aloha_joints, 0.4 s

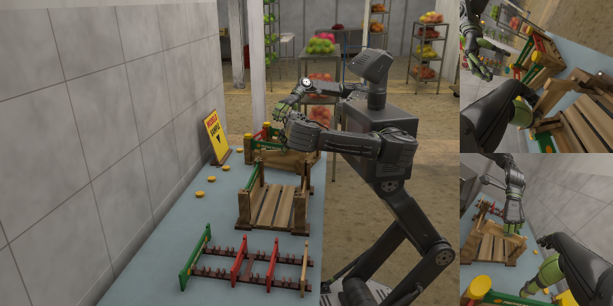R joints 90 124 -74 127 142 -56 -48, 280 -365 276, 30 28 -91, 67 62 41, 96, tips 15 -12 123, 21 106 124, 4 106 125, -13 107 122, -28 104 102. L joints 104 4 -95 108 82 -42 -8, 332 -188 193, 39 -15 -91, 38 93 1, 4, tips 14 -35 124, 23 -54 125, 7 -54 125, -10 -43 56, -22 -42 51. Torso joints 430. Base. Camera 618 1231 804, -3 -92 -39, -100 7 -7
[1.821, 0.077, -1.662, 1.887, 1.437, -0.734, -0.145, 0.04, 0.014, -0.035, 0.124, 0.023, -0.054, 0.125, 0.007, -0.054, 0.125, -0.010, -0.043, 0.056, -0.022, -0.042, 0.051, 1.570, 2.172, -1.286, 2.219, 2.470, -0.983, -0.829, 1.00, 0.015, -0.012, 0.123, 0.021, 0.106, 0.124, 0.004, 0.106, 0.125, -0.013, 0.107, 0.122, -0.028, 0.104, 0.102, 0.430, 0.000, 0.000, 0.000]

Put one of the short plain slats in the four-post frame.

[1.801, 0.068, -1.661, 1.839, 1.530, -0.741, -0.235, 0.00, 0.014, -0.050, 0.119, 0.023, -0.049, 0.123, 0.006, -0.045, 0.120, -0.010, -0.043, 0.056, -0.022, -0.042, 0.051, 1.570, 2.172, -1.285, 2.218, 2.471, -0.984, -0.828, 1.00, 0.015, -0.012, 0.123, 0.021, 0.106, 0.124, 0.004, 0.106, 0.125, -0.013, 0.107, 0.122, -0.028, 0.104, 0.102, 0.430, 0.000, 0.000, 0.000]
